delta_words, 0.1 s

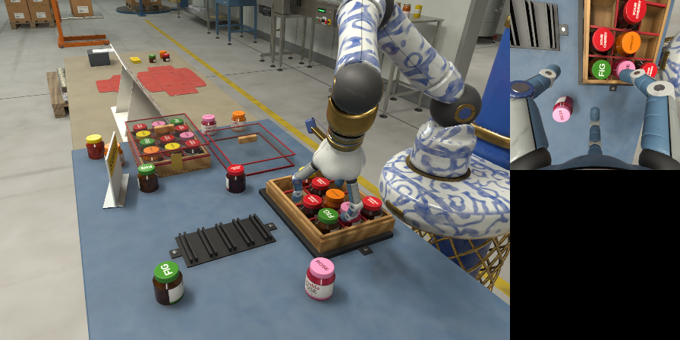R 154 408 615, 0 96 30, 100 0 -1, 91, tips 0 -63 147, 42 24 147, -42 24 146. Base. Camera 545, 1 49 87, 100 -2 0

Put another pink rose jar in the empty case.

R left 13 down 4 near 60 tipnear 9 cw 7 tipleft 1 close 3t500505500i501500500m501500500 B500500500
